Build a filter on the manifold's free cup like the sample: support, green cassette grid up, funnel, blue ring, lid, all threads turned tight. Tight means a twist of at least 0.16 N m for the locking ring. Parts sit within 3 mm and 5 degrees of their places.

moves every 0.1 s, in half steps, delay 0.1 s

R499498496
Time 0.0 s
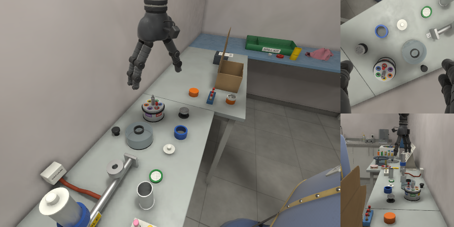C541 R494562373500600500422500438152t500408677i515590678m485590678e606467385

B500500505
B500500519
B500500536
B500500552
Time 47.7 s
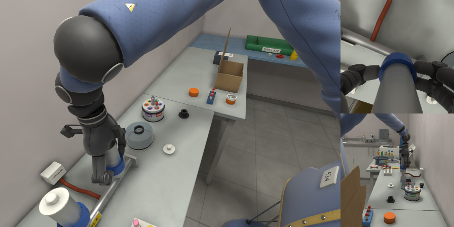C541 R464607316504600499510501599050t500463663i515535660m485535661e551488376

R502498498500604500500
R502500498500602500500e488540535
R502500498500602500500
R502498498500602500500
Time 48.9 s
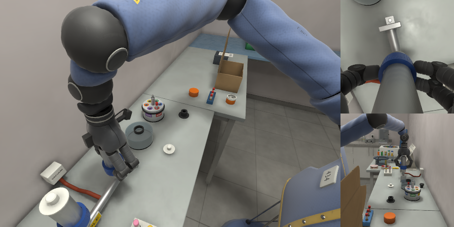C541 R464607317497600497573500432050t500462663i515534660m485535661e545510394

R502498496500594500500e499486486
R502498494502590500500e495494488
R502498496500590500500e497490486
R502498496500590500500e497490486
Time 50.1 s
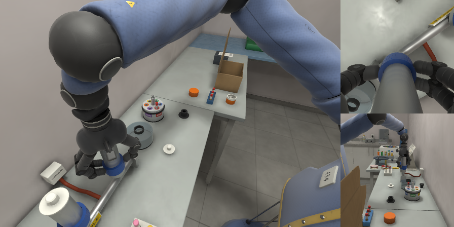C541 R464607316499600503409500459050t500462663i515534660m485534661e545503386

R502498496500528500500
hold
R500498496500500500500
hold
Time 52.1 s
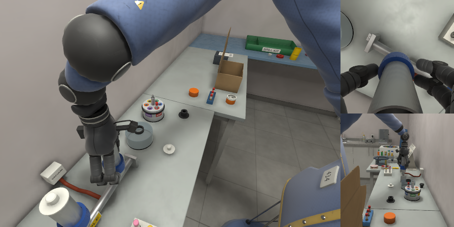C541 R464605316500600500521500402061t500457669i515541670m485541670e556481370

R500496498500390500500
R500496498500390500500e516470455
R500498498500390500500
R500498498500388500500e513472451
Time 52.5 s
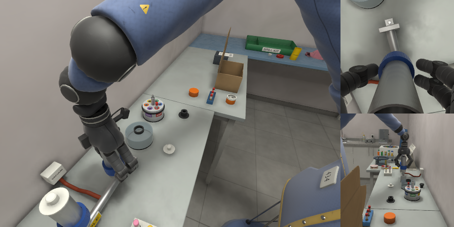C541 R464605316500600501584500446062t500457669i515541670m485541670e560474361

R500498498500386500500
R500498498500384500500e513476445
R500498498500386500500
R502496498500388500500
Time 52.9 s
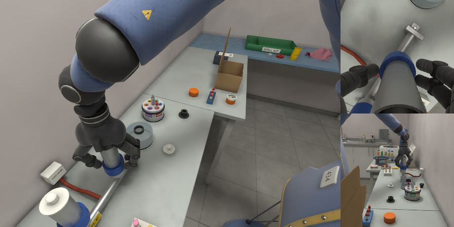C541 R464605316500600501599500515062t500457669i515541670m485541670e563467350

R502496498500398500500e509486451
R502498498500408500500
R500498498500412500500e501498480
R500498498500414500500e496504500
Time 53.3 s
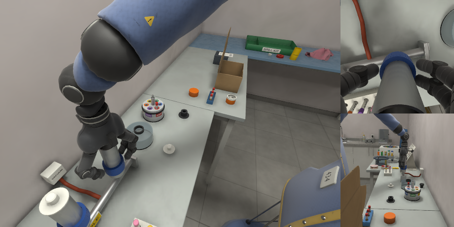C541 R464605316500600501554499584062t500457669i515541670m485542670e566464339

R500498500500414498500e493506512
R502498500500418498500e493506516
R502498498500422500500e491510527
R502498498500440500500e492512528
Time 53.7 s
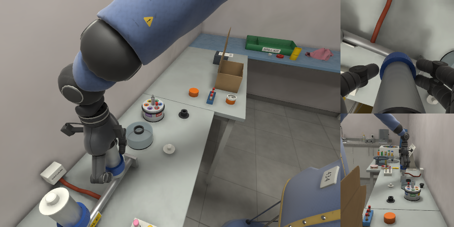C541 R464605316500600501495499600062t500457669i515541670m485542670e566464340

R502498498500468500500
R500498498500490500500
hold
hold
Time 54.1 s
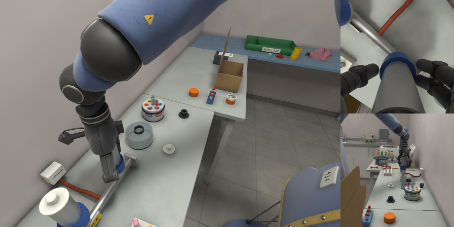C541 R464605316500600500467500595062t500457669i515541670m485542670e565465344

Rt500504495i500495493m500495493
Rt500505492
Ri500496493m500495493
Ri500501500m500501500
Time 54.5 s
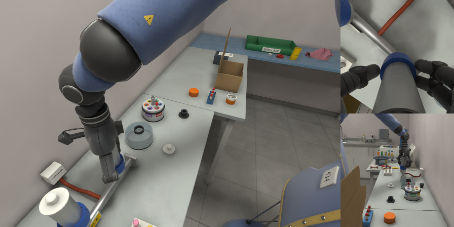C541 R464605316500600500468500595054t500460665i515537665m485538665e565465343

R502496498t500501504i500499501m500498501
Rt500504505i500496501m500495501
Rt500507503i500493499m500492499
hold
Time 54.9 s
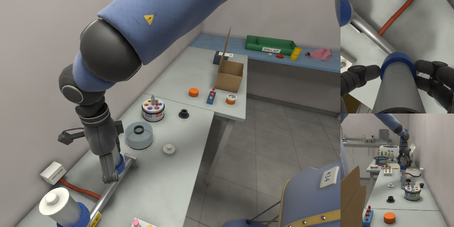C541 R464605316500600500468500595053t500461666i515537665m485537665e565465343

R502498498500514500500t500508496i500493495m500492495e489510521
R502500498500540500500i500493496
R500500500500568500500
R502498500502592500500m500493497
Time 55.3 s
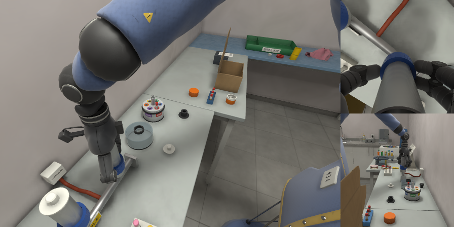C541 R464606316500600500480500598051t500463666i515535663m485536663e564466348

R502496498502606500500
R502496498502612500500
R502496498502612500500
R502496498502612500500
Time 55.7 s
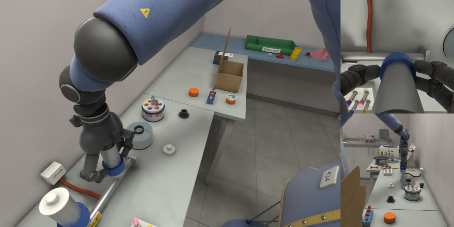C541 R464606316500600500549500587051t500462665i515535663m485535663e561471358

R502496498500612500500e478536543
R502496498500612500500
R502496496500610500500i500495499m500495499
R502496496502610500500
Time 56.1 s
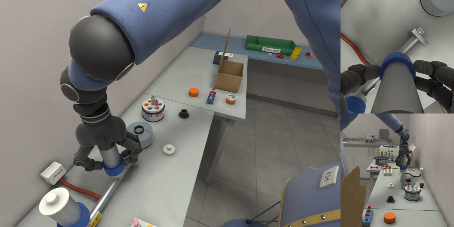C541 R464606316500600499597500525051t500461665i515535663m485535662e557478369

R502496496502608500500e478538531
R502496496500608500500
R502496496500608500500e482536529
R502498496500608498500
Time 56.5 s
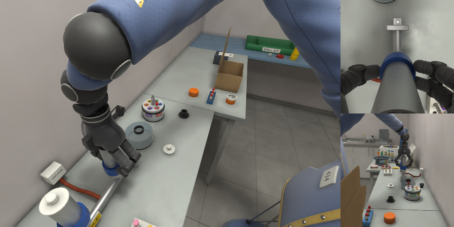C541 R464606316499600500586500449051t500461665i515535663m485535663e553486377

R502498496500606498500
R502498496500606500500e481538523
R502498496500604500500
R502496496500602500500
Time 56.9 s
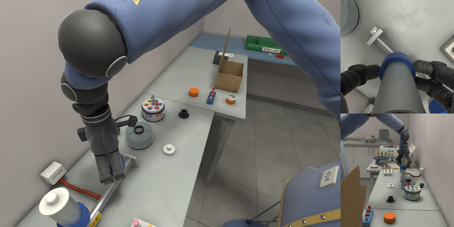C541 R464606317500600499536499407051t500462665i515535663m485535663e550494383

R500498496500602500500e483534517
R500498496500602500500
R502496494500602500500
R500498496500602500500e485532511
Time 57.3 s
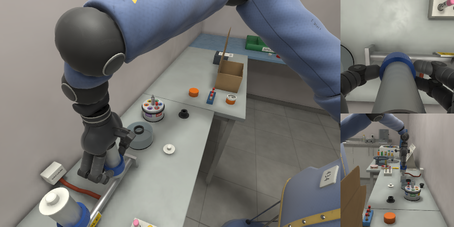C541 R464606316499600500455499411051t500462665i515535663m485535663e547501387

R500498496500596500500e494508498
R500496496500584500500e507474482
R500496496500558500500e513464477
R500496496500528500500
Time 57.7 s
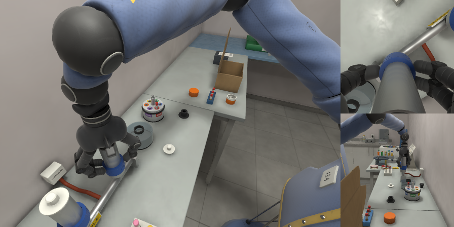C541 R464606316499600500412499453051t500462665i515535663m485535663e546502387

hold
hold
hold
Rt500505498i500498499m500498499e502492494
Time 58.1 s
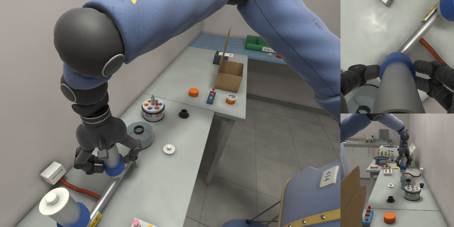C541 R464606316500600500404500471051t500462665i515535663m485535663e547499385

Rt500499500i500499500m500499500e505484488
R502496496500496500500t500498502i500501502m500501502e507482486
R502496498500490500500t500498504i500503505m500503505e507484488
R502498498500468500500t500498505i500502505m500502505e507482486
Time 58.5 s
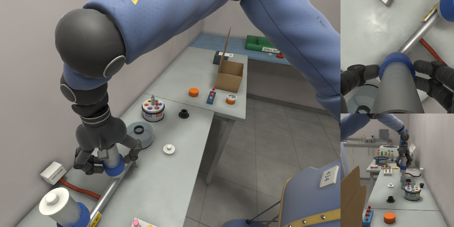C541 R464606316500600500404500471053t500460666i515535663m485536663e549496383

R500500498502444500500i500502505m500502505e502492492
R500498498502418500500t500499501i500502503m500502503
R500498500500402500500i500502501
R502496498500394500500t500500498i500502500e513470477
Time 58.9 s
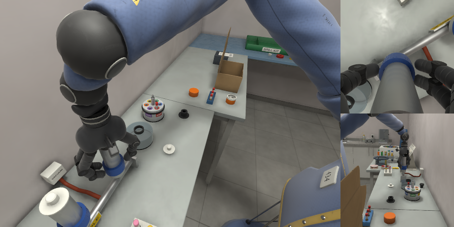C541 R464606316500600500422500438059t500458671i515539670m485540670e550492381

R502498498500394500500m500501500
R500496498502394500500e514466467
R500498498500396500500
R500496498500394500500e516466463
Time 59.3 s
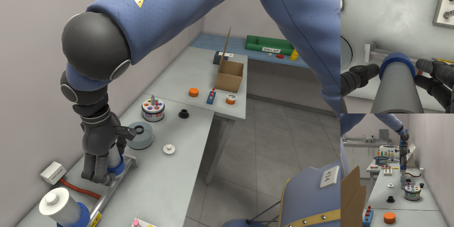C541 R464606316500600500487500401061t500458669i515541670m485541670e553486376

R502498500500390500500
R502498498500388500500e516466457
R500498498500390500500
R500496498500390500500
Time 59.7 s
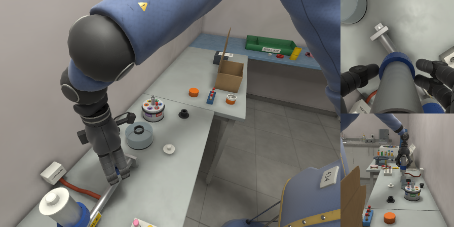C541 R464606316500600500561500420061t500458669i515541670m485541670e557478368

R500498498500388500500e515470453
R500498498500388500500
R500496498500390502500
R502498498500388500500
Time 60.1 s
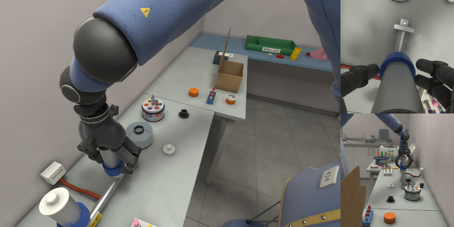C541 R464606316500600500599500488061t500458669i515541670m485541670e561471358

R502498500500386500500e513476443
R500498498500386500500
R500496496500386500500
R500498498500386500500
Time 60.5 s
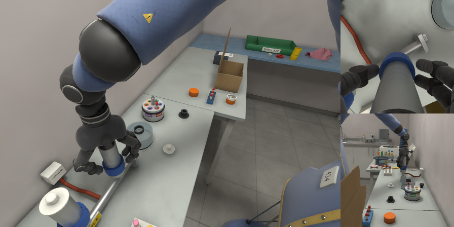C541 R464606316500600500576500565061t500458669i515541670m485541670e564466346

R500498500500396500500e505494474
R502498498500410500500e498500498
R502498498500418500500e495504514
R502498498500422500500e491510527
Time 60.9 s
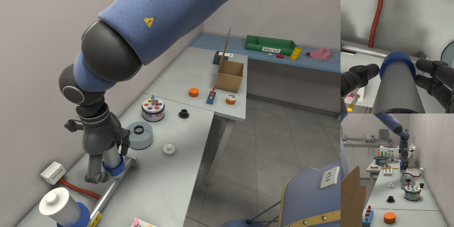C541 R464606316500600500512500599061t500458669i515541670m485541670e566464339

R502498498500436500500e490514533
R500498498500464500500
hold
R502496498
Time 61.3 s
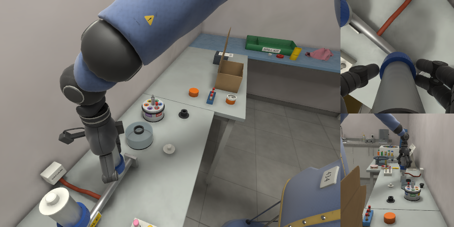C541 R464606316500600500468500595061t500458669i515541670m485541670e565465344

hold
hold
Rt500500499i500499498m500498498
Rt500504493i500495492m500495492
Rt500505492
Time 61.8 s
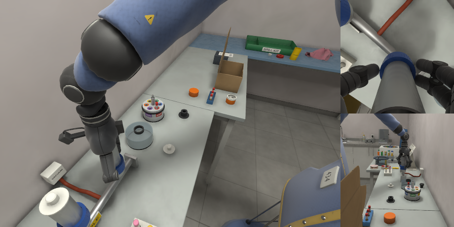C541 R464606316500600500468500595061t500458669i515541670m485541670e565465344

Ri500496493m500496493
Rt500501502i500500501m500500501
Rt500502505i500498502m500498502
Rt500506503i500495501m500495501
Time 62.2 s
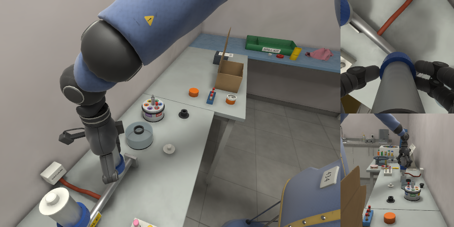C541 R464606316500600500468500595054t500460663i515537662m485537662e565465344

Rt500508500i500493499m500493499
Ri500493496m500493496
R500500498500520500500t500508496m500493496e488514529
R500500498500548500500t500508495
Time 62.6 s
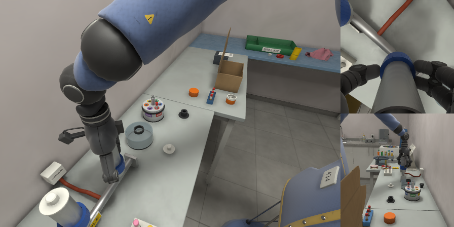C541 R464605316500600500468500595051t500462667i515535664m485536664e565465344

R500500500500576500500
R500498500502598500500
R500496498502610500500
R500496498502612500500
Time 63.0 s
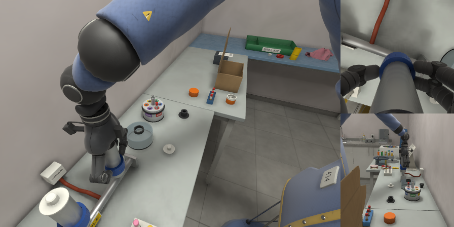C541 R464606316500600500517500599051t500461665i515535662m485535662e562469354

R500496498500614500500
R500496498500614500500e478534545
R500496498500612500500
R502496498502612500500
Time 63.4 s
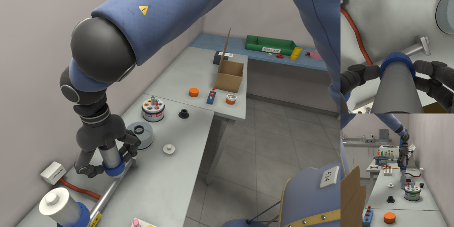C541 R464606316500600500583500556051t500461664i515535662m485535662e558476365

R500496498502612500500
R500496498500610500500e480538535
R502496498500608500500
R502496498500608500500
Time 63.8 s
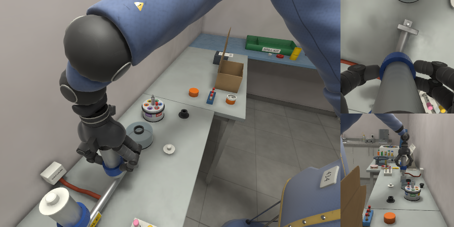C541 R464606316500600500598500480051t500462664i515535662m485535662e555483373

R502496498500606500500
R502496496500606500500e481536525
R502496496502606500500
R500496496502606500500
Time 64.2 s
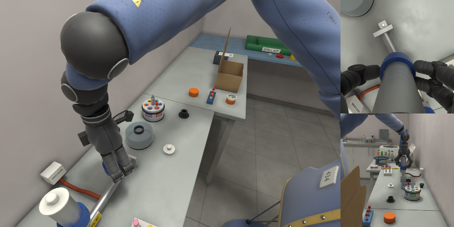C541 R464606317500600499556499417051t500462665i515535662m485535662e551491380

R500496496500604500500t500509497i500495499m500495499e481538521
R500496496500602500500
R502496496500602500500
R500496496500602500500e485534515
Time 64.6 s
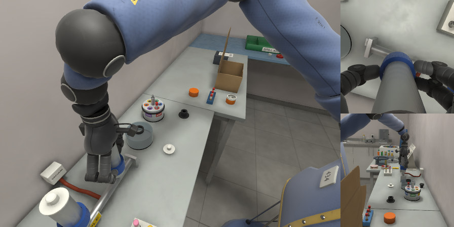C541 R464606317500600500484500401051t500462665i515535662m485535662e548498385

R500496496500602500500
R500496496500602500500e486528509
R500496496500592500500e498500496
R500496496500576500500e511464477
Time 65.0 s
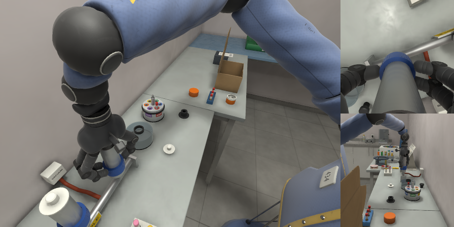C541 R464606317500600499422499437051t500462665i515535662m485535663e545505389

R500496496502548500500e511464477
R500496496500520500500
hold
R500496498500500500500t500510496i500496499
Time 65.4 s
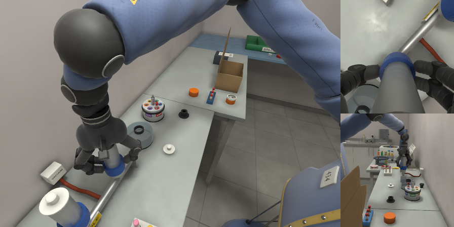C541 R464606316500600500404500471051t500461665i515535662m485535663e547499386

Rt500508496m500496499
Rt500503499i500498500m500498500e502492492
R500496496500498500500t500500501i500500501m500500501e505484488
R500496496500496500500t500499503i500502503m500502503e507480484
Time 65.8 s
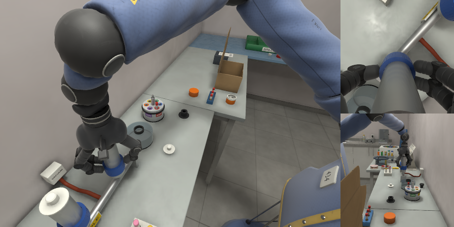C541 R464606316499600500404499471052t500461665i515535662m485535663e547499386

R500498498500494500500t500497505i500503505m500503505e507482486
R502498498500474500500t500498505i500504506m500504506e505482484
R502498498500448500500e501490490
R502498498502422500500i500502503
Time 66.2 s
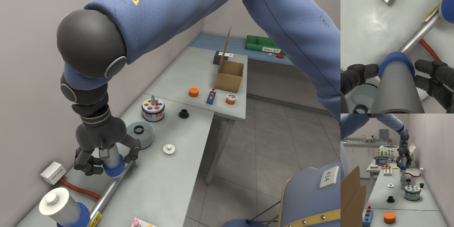C541 R464606316500600500407500464059t500458670i515539668m485539668e550494382

R502498498502404500500t500500499m500501501
R502498498502396500500t500500498
R502498496500394498500e510470471
R500498498500394498500
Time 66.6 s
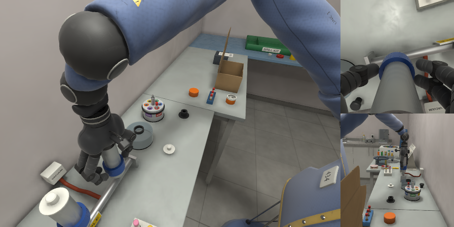C541 R464606316500600500447500415061t500457670i515541670m485541670e551490379

R500498498500394500500i500501500
R500498498500394500500e516468465
R502498498500392500500
R502496498500390500500e518466459
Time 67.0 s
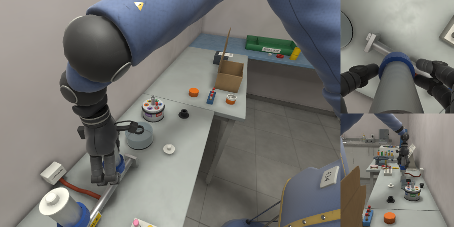C541 R464606316500600500521500402061t500457669i515541670m485541670e555483372

R500496498500388500500
R500498500500388500500
R500498498500390500500e514470455
R500498498500390500500
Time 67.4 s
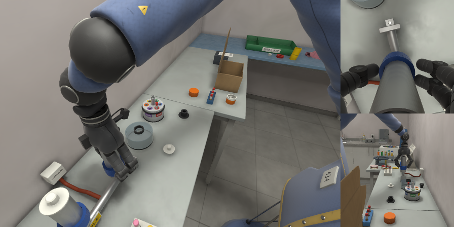C541 R464606316500600500585500447062t500457669i515541670m485541670e559475364

R500496498500390500500
R502498498500388500500e513476449
R500498498500386500500
R500498498500386500500
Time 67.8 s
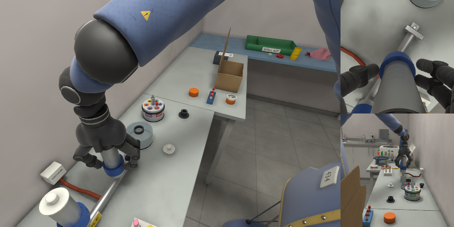C541 R464606316500600501597500524062t500457669i515541670m485541670e562469353

R502496498500394500500e511484449
R502496498500406500500
R502498498500416500500
R500498498498418500500e497498486
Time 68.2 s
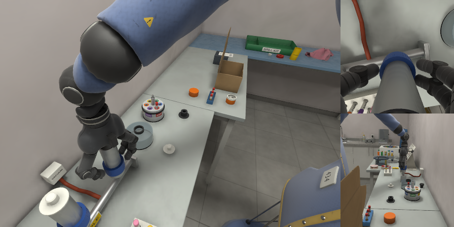C541 R464606316500600501554499584062t500457669i515541670m485541670e565465341

R500498498500418498500e494502502
R500496500500420500500e493506514
R502498498500424500500e491510527
R502498498500436500500e490514533
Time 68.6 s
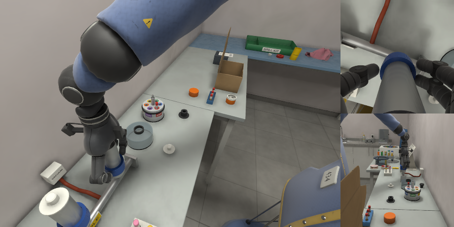C541 R464606316500600501498499600062t500457669i515541670m485541670e566464340

R502498498500464500500
R500498500500488500500
hold
hold
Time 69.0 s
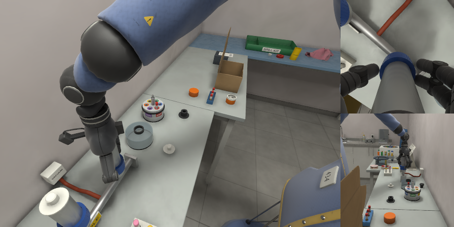C541 R464606316500600500469500595062t500457669i515541670m485541670e565465344

Rt500503496i500495493m500495493
R502498498t500505492
Ri500495493m500496493
Rt500501499i500496495m500501500
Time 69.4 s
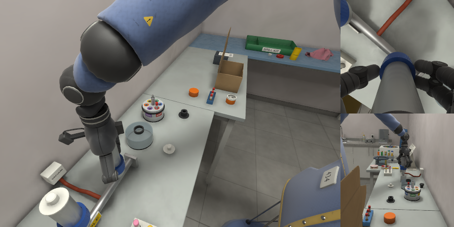C541 R464606316500600500469500595054t500461664i515537664m485537664e565465344

Rt500500504i500499500m500498500
Rt500506503i500496500m500494499
Rt500512500i500492500m500490498
Rt500513497i500491498
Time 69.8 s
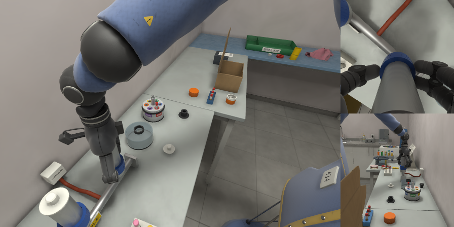C541 R464606316500600500469500595053t500461666i515536663m485536664e565465344

R500498498500508500500t500513495i500490496m500490495e491510517
R500498498500534500500t500513493e479526555
R500498498500562500500e470540584
R502498500502588500500i500491496
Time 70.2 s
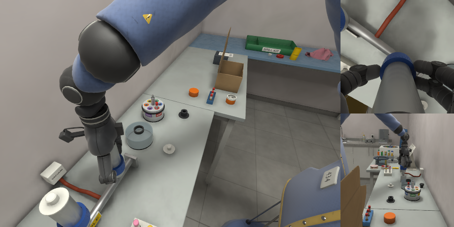C541 R464606316500600500484500599050t500462666i515534663m485536663e564467349

R502496498502606500500
R502496496502614500500
R502496498500614500500
R502494498500612500500
